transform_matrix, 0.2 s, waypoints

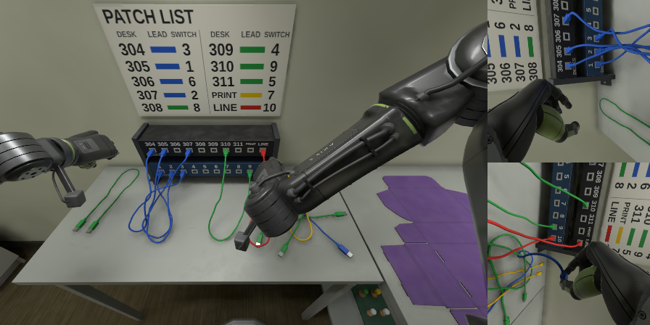R 432 -103 984, 43 -66 -62, 84 55 0, 1, tips 15 35 124, 16 59 125, 7 45 63, -10 43 56, -22 42 51. L 496 406 1011, 44 55 -71, -78 63 0, 16, tips 15 -25 124, 15 -68 125, 6 -44 74, -10 -40 66, -22 -39 59. Base. Head 0 42. Camera 106 2 1352, 75 0 -67, 0 -100 0
right matrix: -0.340 0.835 0.432 0.432 0.513 0.550 -0.659 -0.103 -0.788 -0.002 -0.616 0.984; gripper: 0.001; thumb: 0.015 0.035 0.124; index: 0.016 0.059 0.125; middle: 0.007 0.045 0.063; ring: -0.010 0.043 0.056; little: -0.022 0.042 0.051
left matrix: -0.443 -0.780 0.441 0.496 -0.556 0.625 0.548 0.406 -0.704 -0.003 -0.711 1.011; gripper: 0.016; thumb: 0.015 -0.025 0.124; index: 0.015 -0.068 0.125; middle: 0.006 -0.044 0.074; ring: -0.010 -0.040 0.066; little: -0.022 -0.039 0.059
base: 0.000 0.000 0.000
head: 0.000 0.726

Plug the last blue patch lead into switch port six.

right matrix: -0.417 0.739 0.529 0.443 0.453 0.674 -0.583 -0.089 -0.788 -0.004 -0.616 0.992; gripper: 0.000; thumb: 0.017 0.052 0.117; index: 0.019 0.041 0.118; ring: -0.010 0.044 0.055; little: -0.021 0.041 0.051
left matrix: -0.445 -0.777 0.445 0.496 -0.551 0.629 0.548 0.407 -0.706 -0.001 -0.708 1.011; index: 0.015 -0.069 0.125; middle: 0.006 -0.044 0.073; little: -0.021 -0.039 0.059
